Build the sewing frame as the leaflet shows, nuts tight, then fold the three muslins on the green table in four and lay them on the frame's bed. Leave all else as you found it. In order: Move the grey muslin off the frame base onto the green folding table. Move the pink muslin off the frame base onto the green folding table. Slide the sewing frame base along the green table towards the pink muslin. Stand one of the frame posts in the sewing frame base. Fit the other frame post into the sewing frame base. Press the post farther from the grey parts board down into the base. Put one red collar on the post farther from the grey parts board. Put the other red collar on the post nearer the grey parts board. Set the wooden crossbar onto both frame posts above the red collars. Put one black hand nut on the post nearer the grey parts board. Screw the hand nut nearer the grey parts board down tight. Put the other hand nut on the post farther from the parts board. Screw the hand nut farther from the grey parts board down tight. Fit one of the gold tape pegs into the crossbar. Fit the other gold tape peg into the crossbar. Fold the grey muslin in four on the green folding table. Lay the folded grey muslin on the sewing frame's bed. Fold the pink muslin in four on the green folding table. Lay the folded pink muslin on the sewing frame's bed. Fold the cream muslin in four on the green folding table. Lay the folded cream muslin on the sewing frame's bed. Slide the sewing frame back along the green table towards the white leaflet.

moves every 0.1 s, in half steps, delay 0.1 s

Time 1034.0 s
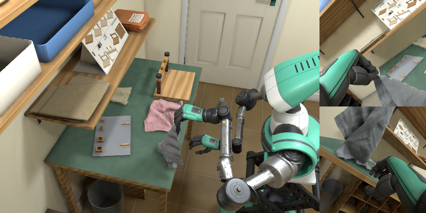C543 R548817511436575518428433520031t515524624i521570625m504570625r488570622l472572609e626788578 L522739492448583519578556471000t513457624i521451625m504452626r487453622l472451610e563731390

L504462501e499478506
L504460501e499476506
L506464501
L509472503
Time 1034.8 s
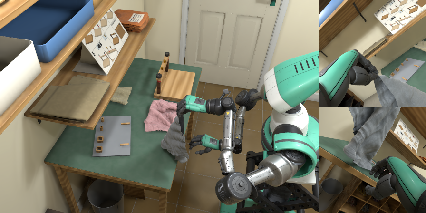C543 R548817511436575517428433520031t515524624i521570625m504570625r488570622l472572609e626788578 L525728493448583519578556471000t513457624i521451625m504452626r487453622l472451610e562725393

L534500498497500492500
L538502500497500492500
L538502500496500490500
L534504498496500490500
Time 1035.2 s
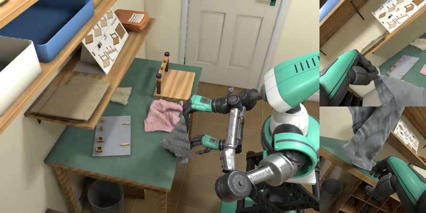C543 R548817511436575518428433520031t515524624i521570625m504570625r488570622l472572609e626788578 L532728492452586518581551470000t513457624i521451625m504452626r487453622l472451610e562723394

L522506500
L511508502499500496500
L503514504
L501522504
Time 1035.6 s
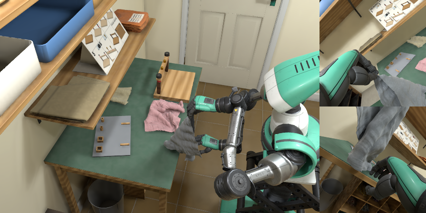C543 R548817511436575518428433520031t515524624i521570625m504570625r488570622l472572609e626788578 L536730492456588517583547470000t513457624i521451625m504452626r487453622l472451610e561723395

L501530504e502504498
L499534504
L498534502
L496534503
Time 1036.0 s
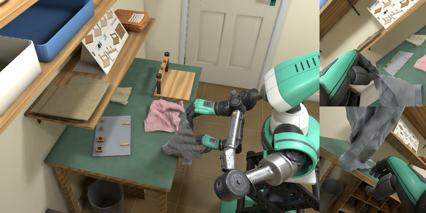C543 R548817511436575518428433520031t515524624i521570625m504570625r488570622l472572609e626788578 L536736493456588516583547469000t513457624i521451625m504452626r487453622l472451610e561724395

L496526503
L498520502
L500510500
hold
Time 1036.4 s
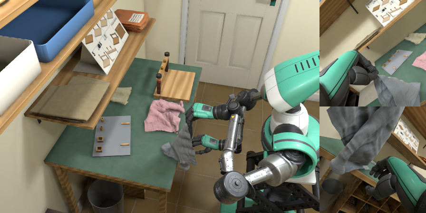C543 R548817511436575517428433520031t515524624i521570625m504570625r488570622l472572609e626788578 L536741494456588516583547469000t513457624i521451625m504452626r487453622l472451610e561727395

hold
hold
hold
hold
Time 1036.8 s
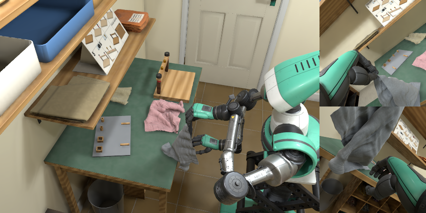C543 R548817511436575517428433520031t515524624i521570625m504570625r488570622l472572609e626788578 L536742494456588516583547470000t513457624i521451625m504452626r487453622l472451610e561727394

hold
hold
hold
hold
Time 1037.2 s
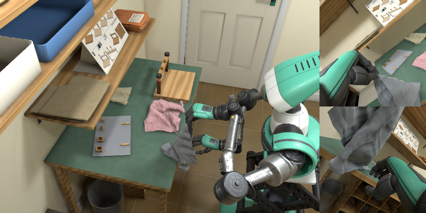C543 R548817511436575517428433520031t515524624i521570625m504570625r488570622l472572609e626788578 L536741494456588516583547470000t513457624i521451625m504452626r487453622l472451610e561727394

hold
L494502503
L489504504
L481506505
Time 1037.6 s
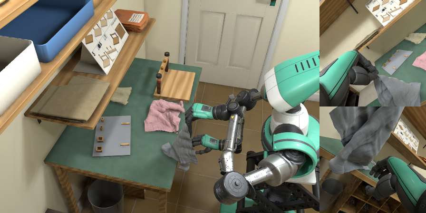C543 R548817511436575518428433520031t515524624i521570625m504570625r488570622l472572609e626788578 L535742494456588516583547470000t513457624i521451625m504452626r487453622l472451610e561727395

L475508506
L467510508
L461512511
L459514511
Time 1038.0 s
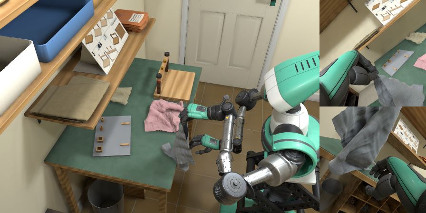C543 R548817511436575518428433520031t515524624i521570625m504570625r488570622l472572609e626788578 L529744495456588516583547470000t513457624i521451625m504452626r487453622l472451610e561729395

L457514511
L457514511e497502505
L457514511500500502500
L457512511
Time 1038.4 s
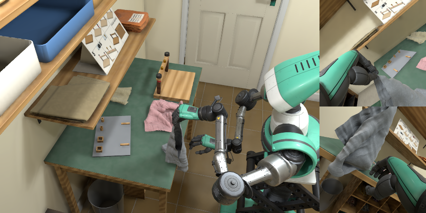C543 R548817511436575517428433520031t515524624i521570625m504570625r488570622l472572609e626788578 L520747498456588516583547469000t513457624i521451625m504452626r487453622l472451610e560730396

L459514511500500502500
L457514511503500504500
L457514511
L459514511501500504500
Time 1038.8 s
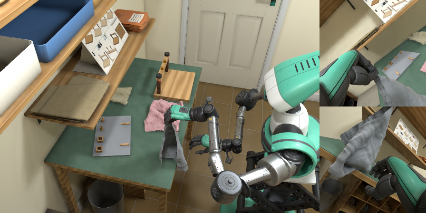C543 R548817511436575517428433520031t515524624i521570625m504570625r488570622l472572609e626788578 L511750500454587517582549470000t513457624i521451625m504452626r487453622l472451610e559732398

L461518511
L463520510501500504500
L465524510503500504500e496508511
L467526508
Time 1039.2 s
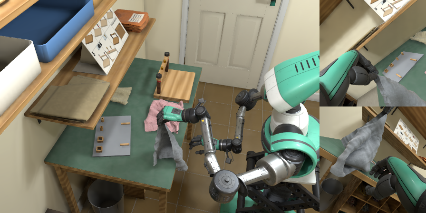C543 R548817511436575518428433520031t515524624i521570625m504570625r488570622l472572609e626788578 L503754503453587517581550470000t513457624i521451625m504452626r487453622l472451610e557735401

L469528507503500504500
L471534507501500504500
L471536507501500504500
L473536509501500504500
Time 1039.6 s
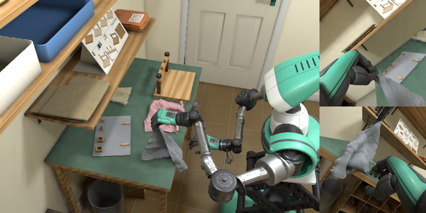C543 R548817511436575518428433520031t515524624i521570625m504570625r488570622l472572609e626788578 L496760504451585518580552470000t513457624i521451625m504452626r487453622l472451610e557737403

L475538508503500504500
L477540506503500504500
L479538506503500504500e499514508
L481538505501500504500e499512508
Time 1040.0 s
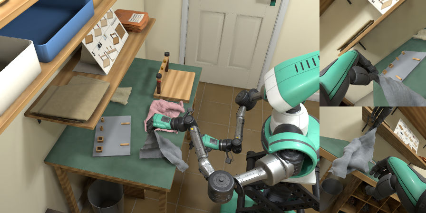C543 R548817511436575518428433520031t515524624i521570625m504570625r488570622l472572609e626788578 L491769506449584519579554471000t513457624i521451625m504452626r487453622l472451610e556742405

L482538503501500504500e499516508
L487538504e499520506
L489530504503500504500e499516506
L492522501
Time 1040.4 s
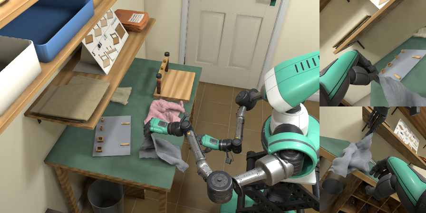C543 R548817511436575517428433520031t515524624i521570625m504570625r488570622l472572609e626788578 L487776507447583519578556471000t513457624i521451625m504452626r487453622l472451610e556745407

L494516501500500502500
L498508500
hold
hold
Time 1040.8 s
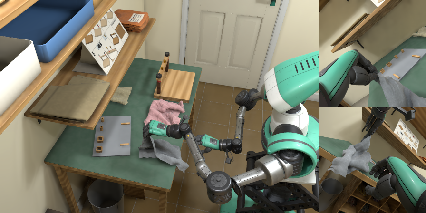C543 R548817511436575517428433520031t515524624i521570625m504570625r488570622l472572609e626788578 L486779507446582520577557472000t513457624i521451625m504452626r487453622l472451610e556747408

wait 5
R505502493501500506500t500497500i500503500m500502500r500503500l500503500
R509506484504500510500t500492500i500508500m500507500r500508500l500508500
R514512475505500515500
R517514469505500519500
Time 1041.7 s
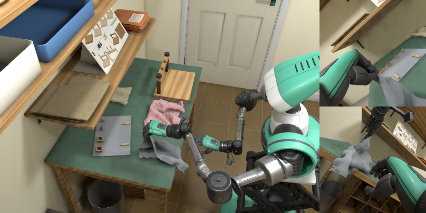C543 R549817510433572518430431519036t515521624i521573625m504573625r488573622l472576610e626789577 L486779507446582520577557472000t513457624i521451625m504452626r487453622l472451610e556747408

R514516463506500521500
R510516462506500521500e489518459
R503518461506500521500e486516456
R498518462506500521500e486516454
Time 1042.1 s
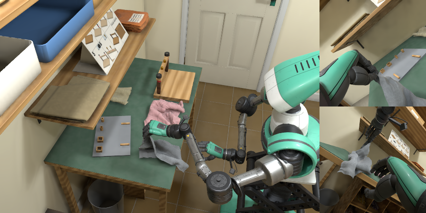C543 R551820503424561521441421516046t515516624i521578625m504577625r488578622l472580610e625793569 L486779507446582520577557472000t513457624i521451625m504452626r487453622l472451610e556747408

R493518459506500521500
R491518457506500521500
R489518457505500519500
R489518459505500517500
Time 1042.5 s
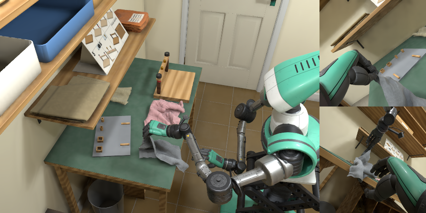C543 R550823494415547523455412512046t515516624i521578625m504577625r488578622l472580610e622797559 L486779507446582520577557472000t513457624i521451625m504452626r487453622l472451610e556747408

R484512466502500514500
R478508477501500508500
R474504488
R475502494
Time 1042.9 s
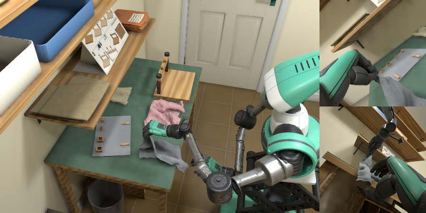C543 R546826487411537525464407510046t515516624i521578625m504577625r488578622l472580610e620799549 L486779507446582520577557472000t513457624i521451625m504452626r487453622l472451610e556747408

R483500497
hold
hold
hold
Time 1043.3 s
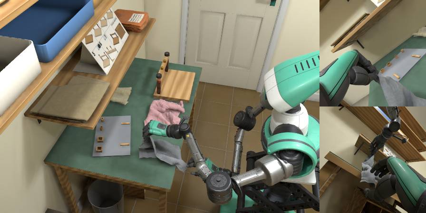C543 R542826486411538525464407510046t515516624i521578625m504577625r488578622l472580610e619798547 L486779507446582520577557472000t513457624i521451625m504452626r487453622l472451610e556747408

R494500503
R486500502
R480500503
R480500503
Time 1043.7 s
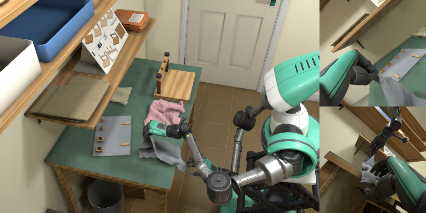C543 R541826487411538525464407510046t515516624i521578625m504577625r488578622l472580610e619798547 L486779507446582520577557472000t513457624i521451625m504452626r487453622l472451610e556747408

R478500504
R478500504e486492498
R479498506e486490498
R479496506
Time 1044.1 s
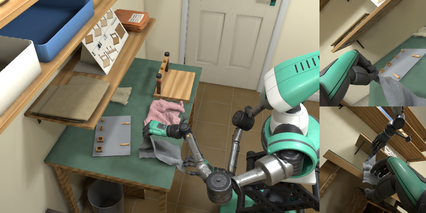C543 R536826488411538525464407510046t515516624i521578625m504577625r488578622l472580610e617797546 L486779507446582520577557472000t513457624i521451625m504452626r487453622l472451610e556747408

R483494505
R487496504
R492496503
hold
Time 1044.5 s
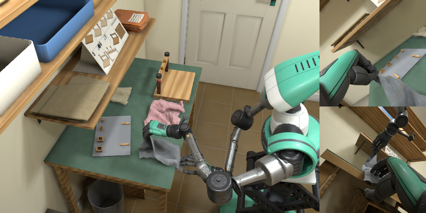C543 R533826489411538524464407510046t515516624i521578625m504577625r488578622l472580610e615796546 L486779507446582520577557472000t513457624i521451625m504452626r487453622l472451610e556746408

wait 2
R500500500
Rt500503500i500497500m500498500r500497500l500498500
Rt500505500i500495500m500495500r500494500l500496500
Rt500505500
Rt500504500i500495500m500495500r500494500l500496500
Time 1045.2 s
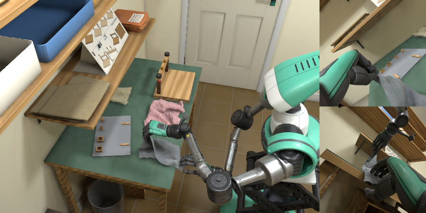C543 R532825489411538525464407510042t515518624i521575625m504575625r488576622l472578609e615796546 L486779507446582520577557472000t513457624i521451625m504452626r487453622l472451610e556746408

Rt500504500i500495500m500495500r500494500l500496500
Ri500495500m500495500r500494500l500496500
Rt500503500i500495500m500495500r500494500l500496500
Rt500504500i500495500m500495500r500494500l501495500
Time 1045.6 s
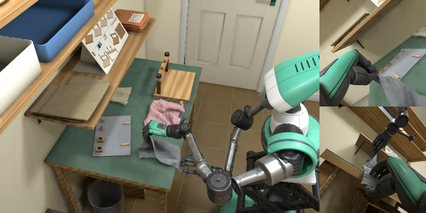C543 R532825489411538525464407510031t515523624i521569625m504569625r488568622l472573609e615796546 L486779507446582520577557472000t513457624i521451625m504452626r487453622l472451610e556746408

Ri500495500m500495500r500494500l501495500
Rt500504500i500495500m500495500r500494499l500495500
Rt500504500i500495500m500495500r500494499l500495500
Rt500504500i500495500m500495500r500494500l500495500
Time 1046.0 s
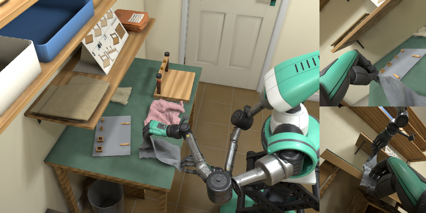C543 R532825489411538525464407510021t515527624i521563625m504563625r488561622l473568610e615796546 L486779507446582520577557472000t513457624i521451625m504452626r487453622l472451610e556746408

Rt500504500i500495500m500495500l500494500
Rt500504500i500495500m500495500r500495500l500494500
Rt500505500i500495500m500495500r500494500l500494500
Rt500505500i500494500m500495500l500494500
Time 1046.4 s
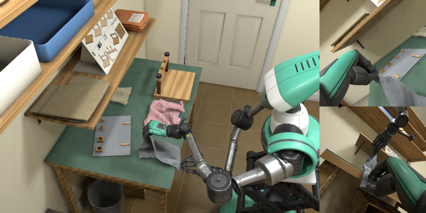C543 R532825489411538525464407510011t515531624i521557626m504557625r488555622l472561610e615796546 L486779507446582520577557472000t513457624i521451625m504452626r487453622l472451610e556746408

Rt499505500i500494500m500495500r500495500l500494500
Rt499505500i500494499m500495500r500496500l500494500
Rt500505500i500494499m500495500l500494500
Rt500505500m500495500
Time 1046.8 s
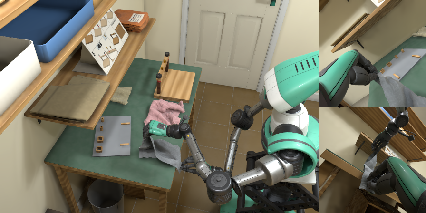C543 R532825489411538525464407510000t515537624i521551626m504551626r488548622l472553610e615796546 L486779507446582520577557472000t513457624i521451625m504452626r487453622l472451610e556746408

Rt500506500
Rt500507499
Rt501508499
Rt501506498i500498499
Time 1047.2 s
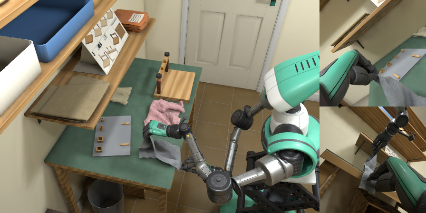C543 R532825489411538525464407510000t514539626i521549625m504547626r488547622l472549610e615796546 L486779507446582520577557472000t513457624i521451625m504452626r487453622l472451610e556746408

Rt501511496i499495498m501497498
Rt502517493i499491496m501496497
Rt503521492i499490496m501495497
Ri499490496
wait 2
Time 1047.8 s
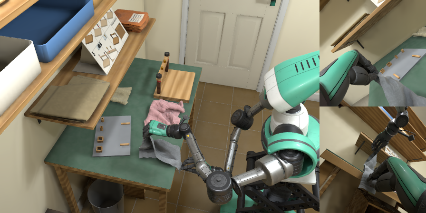C543 R532825489411538525464407510000t514542625i522548625m504547626r488547622l472549610e615796546 L486779507446582520577557472000t513457624i521451625m504452626r487453622l472451610e556746408

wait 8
R504500499
R506502499t502511495i499497498m500501499r499506501l499505501
R510504496t501491500i500513502m499517501r499517501l498515502
R511504496t501476501i499529502m499528501r499527501l499527501
R513506496t501474501i501529501m500530500r500525500l501527499
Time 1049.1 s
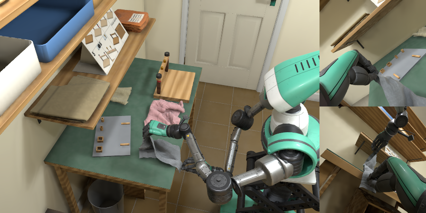C543 R533826489411538525464407510000t514541624i522549625m504551625r487553623l471555611e616796546 L486779507446582520577557472000t513457624i521451625m504452626r487453622l472451610e556746408

R514506498t500479500i499522498r501514499
R514506498i499511498r501509498l502509498
R513506496
R513506496
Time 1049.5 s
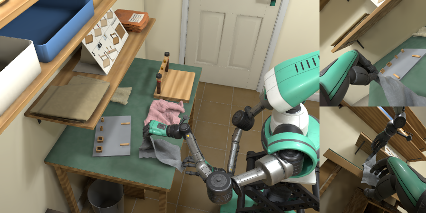C543 R536827488411538525464407510049t515515625i521579626m504580625r487577622l472581610e617797546 L486779507446582520577557472000t513457624i521451625m504452626r487453622l472451610e556746408

R511504496r500502500
R510504498
R508504499
R506502499
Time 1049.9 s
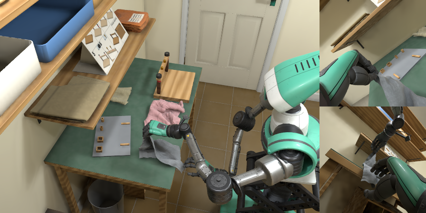C543 R538828487411537525464407510052t515513625i521581626m504581625r488581621l472583609e618798545 L486779507446582520577557472000t513457624i521451625m504452626r487453622l472451610e556746408

hold
hold
hold
R496498501501500504500t500496500i500504500m500504500r500504500l500504500
R490498502501500508500
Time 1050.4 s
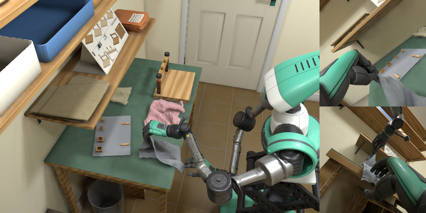C543 R539829487411538525464407510052t515513625i521581626m504581625r488581621l472583609e618798545 L486779507446582520577557472000t513457624i521451625m504452626r487453622l472451610e556746408

R484498503504500513500
R482496503505500517500
R480494503505500519500
R479492506505500517500
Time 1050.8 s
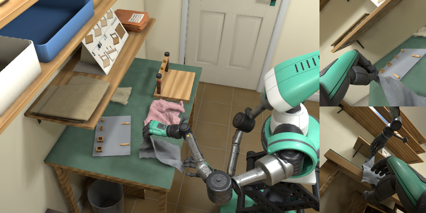C543 R536828488408529525472404508059t515510625i521584626m504584625r487585621l472587609e617797542 L486779507446582520577557472000t513457624i521451625m504452626r487453622l472451610e556746408

R477490506
R477490506501500504500
R481486505
R485484505
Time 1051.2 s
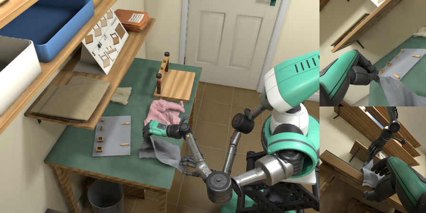C543 R531826489406521526480402505060t515510625i521584626m504585625r487585621l472587609e615796540 L486779507446582520577557472000t513457624i521451625m504452626r487453622l472451610e556746408

R490482504
R496478501
R500474500
R502474502
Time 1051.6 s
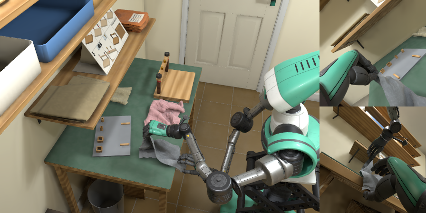C543 R529822489406521526480402506060t515510625i521584626m504585625r487585621l472587609e613795541 L486779507446582520577557472000t513457624i521451625m504452626r487453622l472451610e556746408

R506478499
R508480499e492494514
R508484499
R508488497
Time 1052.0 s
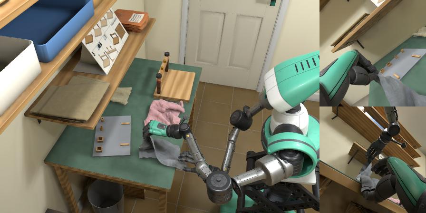C543 R530818489406521526480402506060t515510625i521584626m504585625r487585621l472587609e613794545 L486779507446582520577557472000t513457624i521451625m504452626r487453622l472451610e556747408

R506492497
hold
hold
hold
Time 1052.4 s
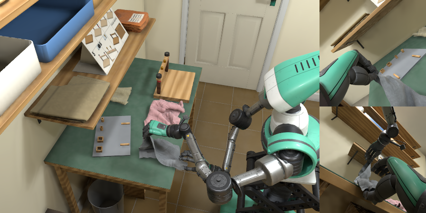C543 R531816489406521526480402506060t515510625i521584626m504585625r487585621l472587609e612794546 L486779507446582520577557472000t513457624i521451625m504452626r487453622l472451610e556747408

R500502500t500505500i500496500m500495500r500495500l500495500
R500502498
R500504498i500496500m500495500r500495500l500496500
R502504498t500504500i500495500m500495500r500495500l500496500
R502504500t500504500i500495500m500495500r500495500l500496500
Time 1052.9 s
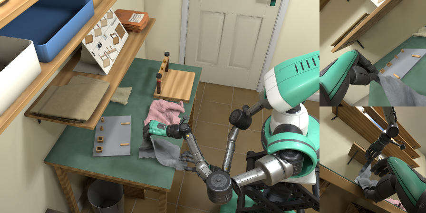C543 R531817489406521526480402506051t515514625i521580626m504579625r488580621l472582609e612794545 L486779507446582520577557472000t513457624i521451625m504452626r487453622l472451610e556747408

R502504500t500504500i500495500m500495500r500495500l500496500
R502504500t500504500i500494500m500495500r500495500l500496500
R502504500t500504500i500494500m500495500r500495500l500496500
R502506500t500505500i500494500m500495500r500495500l500496500
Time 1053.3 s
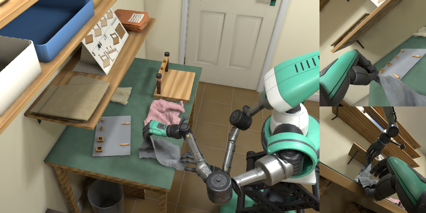C543 R531818489406521526480402506039t515519625i521573626m504573625r488573621l472576609e613795545 L486779507446582520577557472000t513457624i521451625m504452626r487453622l472451610e556747408

R502506500t500505500i500494500m500495500r500495500l500495500
R502504500t500505500i500494500m500495500r500495500l500495500
R500504500t500505500i500493500m500495500r500495500l500495500
R502504500t500506500i500493500m500495500r500495500l501495500
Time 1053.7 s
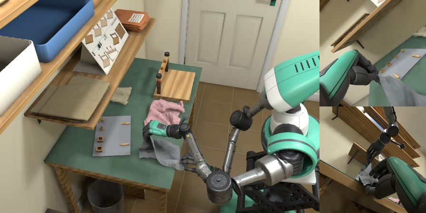C543 R532819488406521526480402506027t515524625i521566626m504567625r488567622l472570609e613795544 L486779507446582520577557472000t513457624i521451625m504452626r487453622l472451610e556747408

R502504500t500506500i500493500m500495500r500495500l501494500
R502504500t500506500i500493500m500495500r500495500l500494500
R502506500t500506500i500493500m500495500r500495500l500495500
R502506500t500506500i500493500m500495500r500495500l500495500
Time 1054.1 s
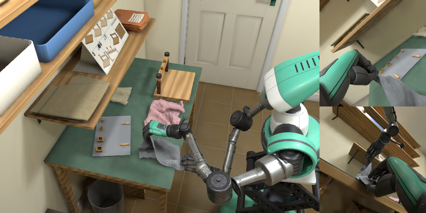C543 R532820488406521526480402506013t515531625i521558626m504561626r488561622l472563609e613795543 L486779507446582520577557472000t513457624i521451625m504452626r487453622l472451610e556747408

R502506500t500506500i500493499m500494500r500495500l500494500
R502504500t500506500i500492498m500494500r500495500l500494500
R502504500t500506499m500494499r500495500l500494500
R502504500t500507500m500494500r500495500l500494500
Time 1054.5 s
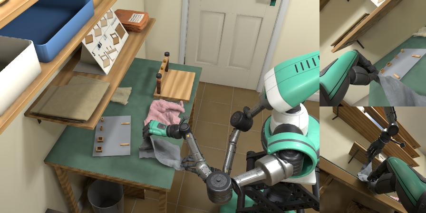C543 R532821488406521526480402506001t515537625i521551626m504554626r488555622l472556609e614795543 L486779507446582520577557472000t513457624i521451625m504452626r487453622l472451610e556747408

R502504500t500508499m500495500r500495500l500494500
Rt500504499m500495500r500495500l500495500
Rt501511497i499493498m500498499r500496500
R500500500t502518494i499490496m500497498
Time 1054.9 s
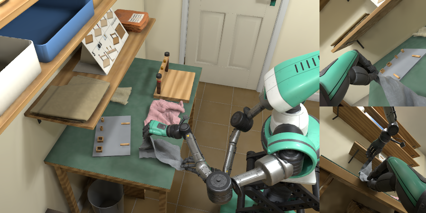C543 R532822488406521526480402506000t514538626i521551626m504548626r487549622l472550610e614796542 L486779507446582520577557472000t513457624i521451625m504452626r487453622l472451610e556747408

Rt502523491i498487495m501497497
hold
Rt502523491m500496498
Rm500496498
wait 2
